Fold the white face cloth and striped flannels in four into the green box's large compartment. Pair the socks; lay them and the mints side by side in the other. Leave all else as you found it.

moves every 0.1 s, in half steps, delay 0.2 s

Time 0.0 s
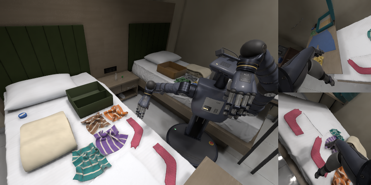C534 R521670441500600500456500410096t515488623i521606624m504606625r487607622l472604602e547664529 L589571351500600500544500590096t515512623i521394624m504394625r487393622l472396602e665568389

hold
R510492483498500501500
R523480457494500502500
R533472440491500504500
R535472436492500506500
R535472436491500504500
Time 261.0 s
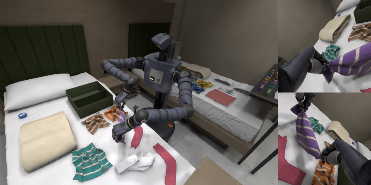C534 R476664443500600500424500435000t515542625i522551626m505550627r488547622l472549609e436607514 L478663378486599498598514513000t515463625i522449626m503452626r488453621l472451609e582630406

R472520502 L476530505498498504500
R472520502 L473530504
R471522501 L473530504500498503500
R473522500 L473530504501498504500
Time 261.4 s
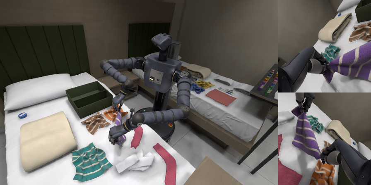C534 R470669443500600500424500434000t515542625i522551626m505550627r488547622l472549609e433609518 L471671379484599497598516514000t515463625i522449626m503452626r488453621l472451609e578633408

R474520501 L475532503499498506500
R474520501500498500500 L475530506
R472522502 L475530506
R472522502 L475530506500498503500
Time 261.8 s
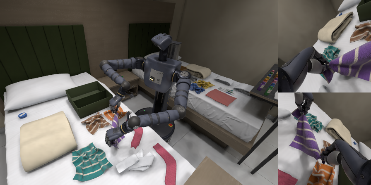C534 R464674444500600500425500434000t515542625i522551626m505550627r488547622l472549609e432612521 L465678379481598497597519515000t515463625i522449626m503452626r488453621l472451609e573637410

R474520501 L473530504498498504500
R474520501 L475530503498498504500
R471522501498498501500 L473530504500498503500
R471522501e496502512 L473530504500498503500
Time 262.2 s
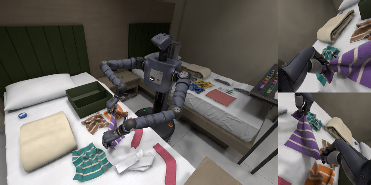C534 R458679444501600500425501434000t515542625i522551626m505550627r488547622l472549609e430614525 L459684380479598496596521516000t515462625i522449626m503452626r488453621l472451609e567640413

R474520501e496502512 L475530506498498504500e482504513
R476518500500500500500 L478528503e473508517
R484512502 L486516500500500503500e479508515
hold
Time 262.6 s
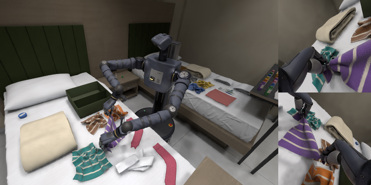C534 R452684444500600500426500433000t515542625i522551626m505550627r488547622l472549609e429615528 L454691381477597495596524517000t515462625i522449626m503452626r488453621l472451609e561642417

L501500502
hold
hold
hold
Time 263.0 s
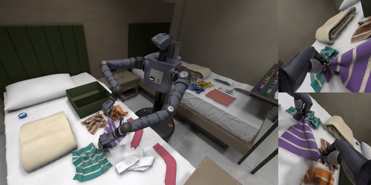C534 R451685444500600500426500433000t515542625i522551626m505550627r488547622l472549609e429616529 L453692382476597495595524517000t515462625i522449626m503452626r488453621l472451609e559643419

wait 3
L500504500
L501506502t505464481i498518491m502507494r499496501l499497501
L502508503t502488494i499500498m501492499r499489501l499488501
L504508502t501510499i500484499m501483499r499479500l499480501
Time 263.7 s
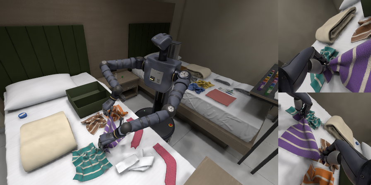C534 R451685444500600500426500433000t515542625i522551626m505550627r488547622l472549609e429616529 L452693381476597495595524517000t515462625i522449626m503452626r488453621l472451609e559643419

L505510504t501516500i501483500l501481499
L505508504t501519501i500483499m501483499r501489499
L504508502t500510501i500492500m501491500r501495500
L503508500t500503500i500498500m500496500l501498500
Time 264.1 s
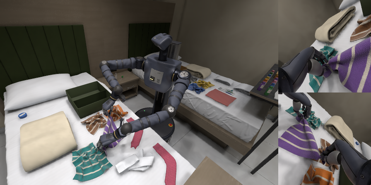C534 R451685444500600500426500433000t515542625i522551626m505550627r488547622l472549609e429616529 L453695382476597495595524517016t515468624i521436625m504437625r487435622l471433610e560644419

R500500500501496502500 L503504500t500499500i500501500r500498500
R500500500502492503500 L501498502
R500498500505490504500 L503496500i500501500
R500498500505490504500 L502496499
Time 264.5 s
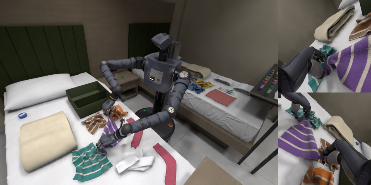C534 R451685444500600500427500432000t515542625i522551626m505550627r488547622l472549609e429616529 L454696383476597495595524517034t515477624i521429625m504429625r488430622l473427609e561645419

R500500500503492505500 L502496499
R500500500503492505500 L503496500
R501498502503490505500 L503496500
R501498502503490505500 L503494500502500499500
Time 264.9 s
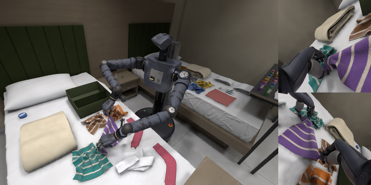C534 R450685444497600503431500427000t515542625i522551626m505550627r488547622l472549609e429615528 L454695383476597495595524517032t515477624i521430625m504429625r487429621l473427609e561645418

R500500500503486505500 L505484504502498499500
R502502499505482507500 L508474504500498497500
R503500500505482507500 L509470506500498497500
R503498500505482507500 L510468507500496497500
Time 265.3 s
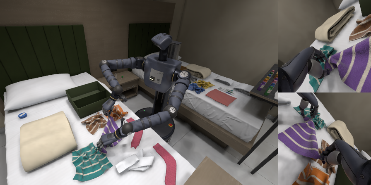C534 R450685444492600506438500422000t515542625i522551626m505550627r488547622l472549609e429614528 L455694383477597496596524518032t515477624i521430625m504429625r487429621l473427609e563644417

R500500500505482507500 L510470507500496497500
R500500500503484505500 L513472508502496496500
R500500500502490503500 L521486522503490493500
L529500538503484490500
